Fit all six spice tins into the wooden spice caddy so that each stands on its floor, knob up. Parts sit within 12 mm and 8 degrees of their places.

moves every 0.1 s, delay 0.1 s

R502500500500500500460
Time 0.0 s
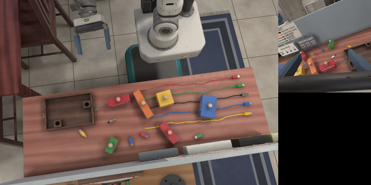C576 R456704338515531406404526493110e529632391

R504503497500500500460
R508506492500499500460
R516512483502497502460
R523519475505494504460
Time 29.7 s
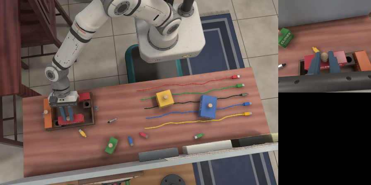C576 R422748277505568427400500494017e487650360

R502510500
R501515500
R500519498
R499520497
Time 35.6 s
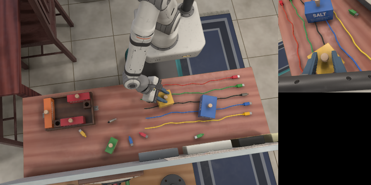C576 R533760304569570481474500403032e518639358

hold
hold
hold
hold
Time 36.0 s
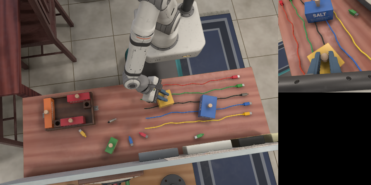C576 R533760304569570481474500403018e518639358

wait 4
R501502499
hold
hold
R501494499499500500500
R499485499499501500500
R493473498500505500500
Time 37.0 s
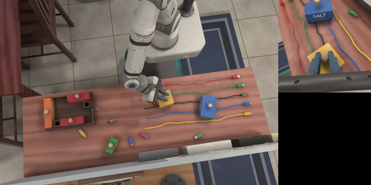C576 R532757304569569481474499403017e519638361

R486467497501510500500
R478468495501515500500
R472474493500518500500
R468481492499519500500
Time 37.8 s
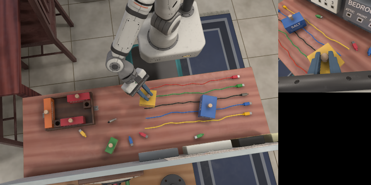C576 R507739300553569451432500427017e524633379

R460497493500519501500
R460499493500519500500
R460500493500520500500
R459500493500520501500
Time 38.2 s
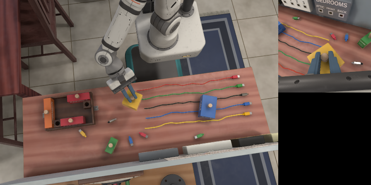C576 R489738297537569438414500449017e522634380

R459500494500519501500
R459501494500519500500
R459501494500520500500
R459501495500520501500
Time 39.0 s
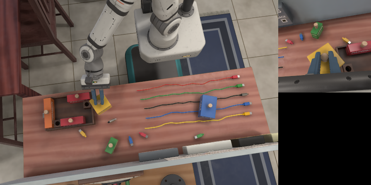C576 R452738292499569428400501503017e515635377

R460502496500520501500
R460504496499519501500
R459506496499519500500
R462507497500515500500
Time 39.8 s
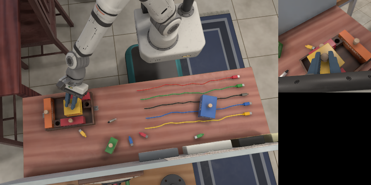C576 R423743290471569434408500540017e503640369

hold
hold
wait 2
R502503499
R502506499
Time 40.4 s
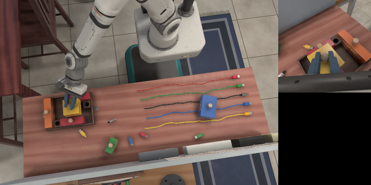C576 R423744290471569434408500540017e502640369

R502511500
R502515500
R502519500
R503522500
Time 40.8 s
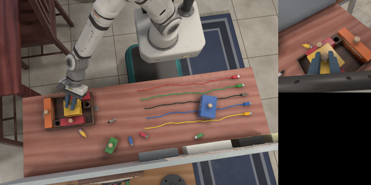C576 R423748290471569434408500540017e499642366

R504523500
R505522500
R505517500
R504510500
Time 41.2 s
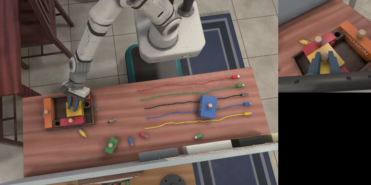C576 R423757290471569434408500540017e494645363

hold
hold
R503503500500500500510
R503503500500500500509
hold
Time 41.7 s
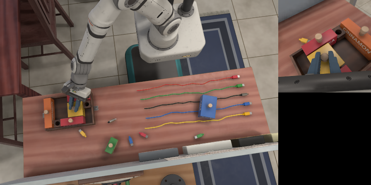C576 R423758290471569434408500540017e494645363

R502502500
R502500500
R502494500
R503487500500500500519
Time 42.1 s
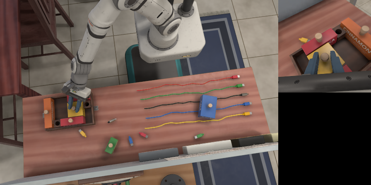C576 R423758290471569434408500540026e495645363

R507478497500498500500
R512472491500497500500
R524476482500494500500
R534485474500491500500
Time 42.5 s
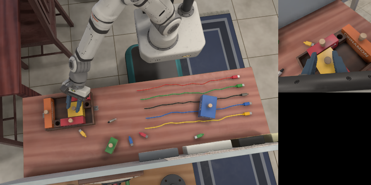C576 R427748287474569433407500537044e502641366

R541494469499489500500
R543499468499488500500
R544501468499488500500
R544501467499488500500
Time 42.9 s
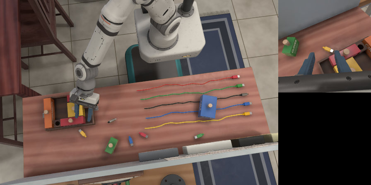C576 R443745275485569429402500522045e507640363

R544502467499488500500
R542503467498489500500
R538508468498491500500
R532513470498493501500
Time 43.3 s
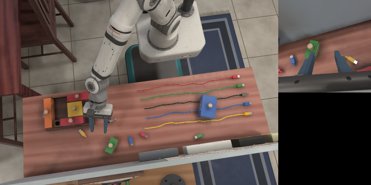C576 R460745261496568427400501506045e509642357

R521515478499496501500
R511514487
R504509495
hold
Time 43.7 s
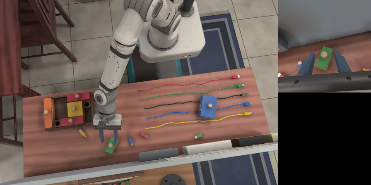C576 R467751252499567426400500501045e508645351

R502501500
hold
R502502500
R502506498
R502511496
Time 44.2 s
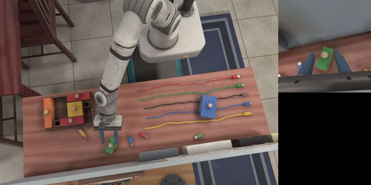C576 R467751252499567426400500501045e508645350

R503517492
R503520491500500500487
R503518492
R502513495
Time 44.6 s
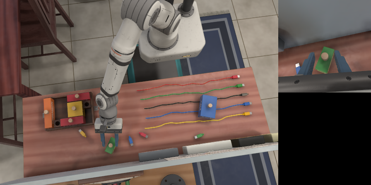C576 R468758249500568426400500501043e506649345

R502507498499500500500
hold
hold
R502501500500500500468
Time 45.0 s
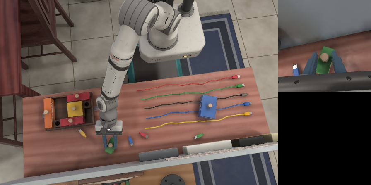C576 R468760248500567426400500501032e505650343

hold
hold
hold
hold
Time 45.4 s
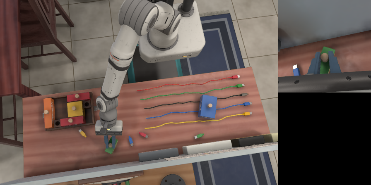C576 R468760248500567426400501501017e505650343

hold
R502494501
R502486501
R500478503500499501500
R498473505500496501500
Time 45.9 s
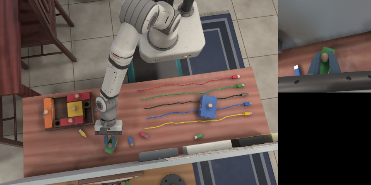C576 R468756248500567426400500501017e507647347

R494469509499492500500
R490469515499488500500
R483473524500485500500
R477478532500483500500
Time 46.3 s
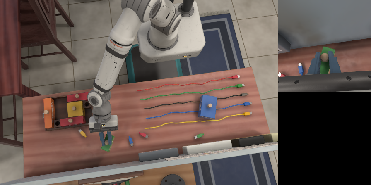C576 R464743253509567426401500487017e506643355

R472487538500483500500
R470495540500483500500
R470501540501483500500
R471505538501483500500
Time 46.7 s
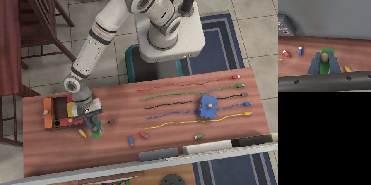C576 R451737269527567431407500464017e497645360

R475508533500487501500
R480511526499492501500
R488513516
R494513508
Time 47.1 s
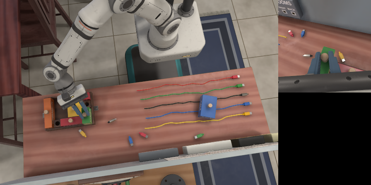C576 R441741282538567436414499449017e488648362

R499509502
hold
hold
hold
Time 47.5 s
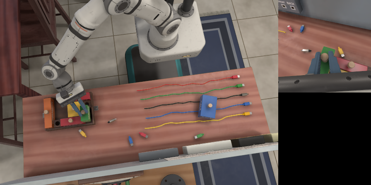C576 R440744283537567436414499449017e487649361

hold
hold
R501500500
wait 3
R502502500
R502504500501500500500
R502506500
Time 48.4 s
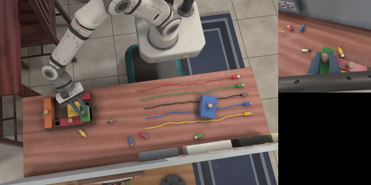C576 R440744283538567436414500449017e487649361

R502506500
R502507500
R501507500
R501505500
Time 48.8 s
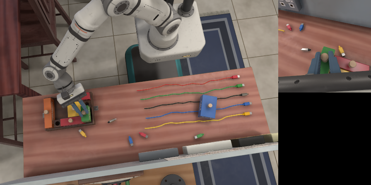C576 R440747283538568437414500449017e486650360

hold
hold
R502509501
R502517501499499500500
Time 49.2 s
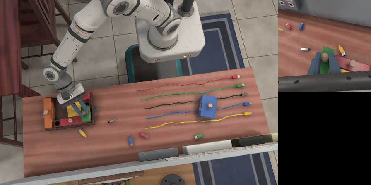C576 R440748283537568437414500449017e485651360

R502517500
R501510500500500500500
R501504500
R501502500
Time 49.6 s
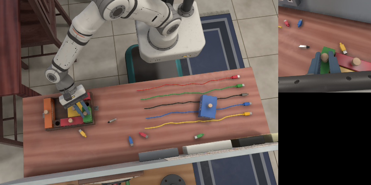C576 R440753283538567437414500448017e483653359

hold
R502500500
R502501500
R502507500
R501513500500500499500
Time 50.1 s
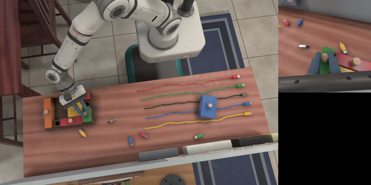C576 R440754283538567437414500448017e483653358

R501512500
R501508500
hold
R502501500
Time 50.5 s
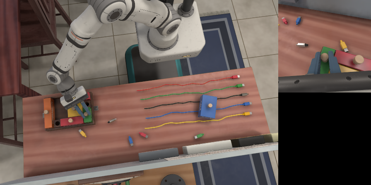C576 R440758283539567437414501448017e481655357

hold
hold
R502501500500500500510
R502501500500500500509
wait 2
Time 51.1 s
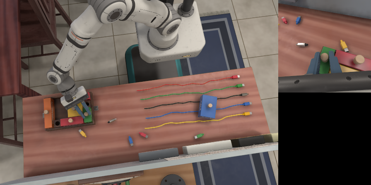C576 R440758283539567437414501448026e481655357

R502496500
R503488500499500500500
R513478500499497501519
R528472501500493500500
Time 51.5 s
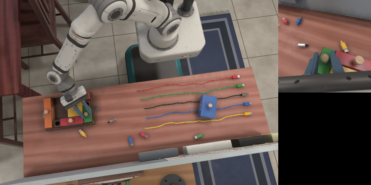C576 R441755283539567436415500448026e484653359

R542473502501488500500
R552482502501483500500
R557492502501481500500
R558498503500480500500
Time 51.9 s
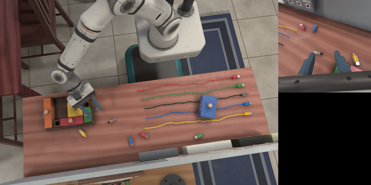C576 R458745284550568446426500432045e494646360

R558500504500479500500
R558500503500480500500
R559501503500480500500
R559501504500480500500
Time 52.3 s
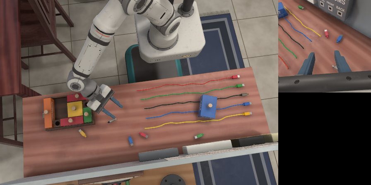C576 R483745285563568462449500414045e502644358

R558501504500480499500
R558500503500480500500
R557500504500480500500
R557500504500480500500
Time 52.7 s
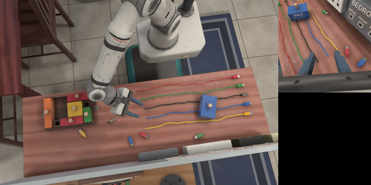C576 R507745287571568482476500403045e511642354

R557501504500480500500
R557501504500481500500
R556501504500481500500
R555501504500480499500
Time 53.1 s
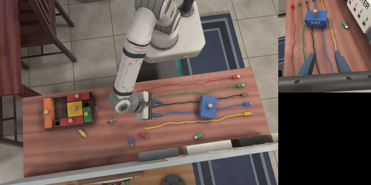C576 R530745289573568503504500400045e520642351

R554501503500480499500
R554501504501480500500
R553502504500481500500
R554502504499481500500
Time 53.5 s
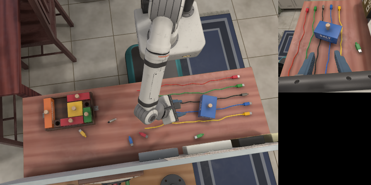C576 R553745290569568525533501406045e529644345

R553506504499482500500
R553510505499484500500
R544513505500489500500
R529515505
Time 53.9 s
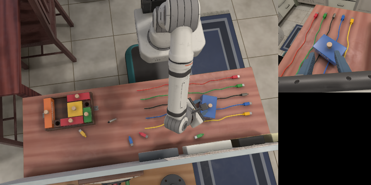C576 R575747292560569540556500417045e540647339

R515512503
R506506501500500499500
R502502500
hold
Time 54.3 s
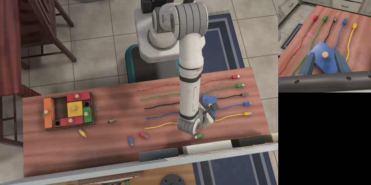C576 R580751293559568542558500419045e542648337

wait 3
R501502500
hold
R501502500
hold
hold
R503506502
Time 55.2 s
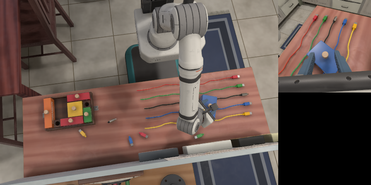C576 R580751293560568542558500418045e542648337

R505512503
R508518505
R509521505500500500487
R508518505
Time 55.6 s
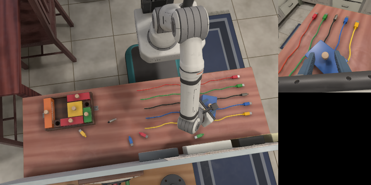C576 R583757295560568542558500418045e543650334

R506513503
R503507502
hold
hold
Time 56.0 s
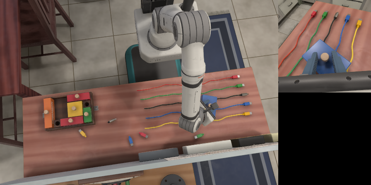C576 R584761296560568542558500418032e544651333

R501501500500500500468
hold
hold
hold
